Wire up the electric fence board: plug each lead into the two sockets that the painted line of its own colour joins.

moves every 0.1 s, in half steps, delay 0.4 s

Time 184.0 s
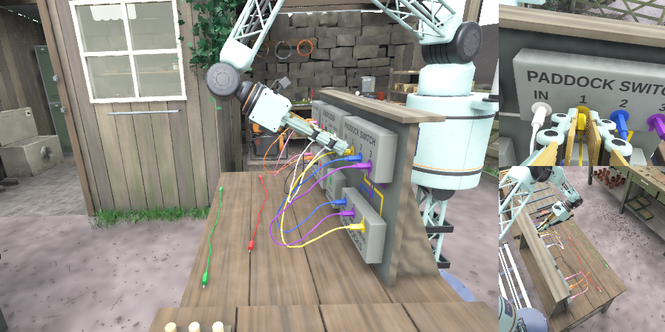C518 R555548435586551494493500400013e551413472

R498500499
R496500499
hold
hold
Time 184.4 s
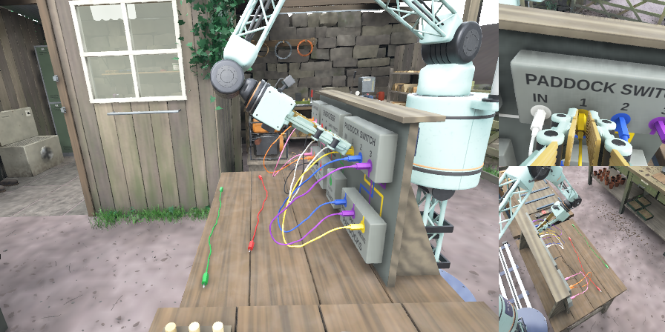C518 R556548435585552494493500400013e551413472

R500500500500500500500
hold
hold
hold
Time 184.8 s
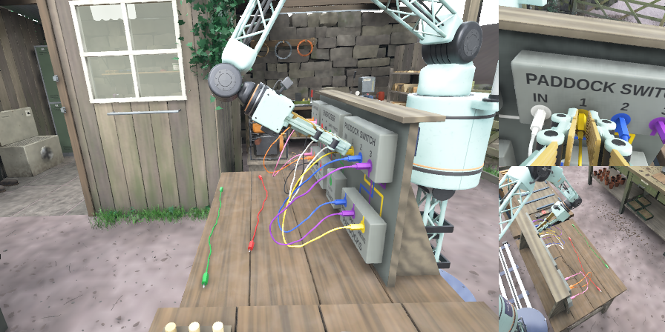C518 R556549435587550495494500400013e550415471

R500500500500500500510
hold
hold
hold
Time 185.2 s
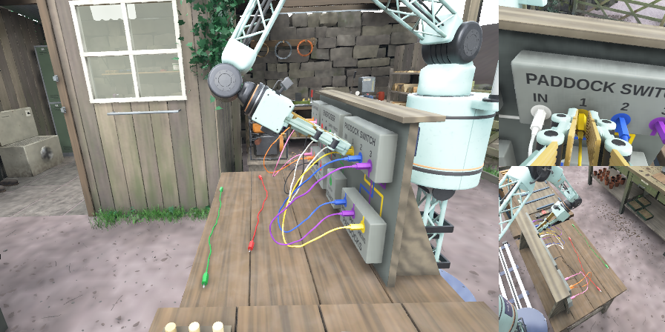C518 R556549435587549495494500400013e550415471

R497498501500500500521
R480488501499502502500
R454474502499502504500
R423462511500498506500
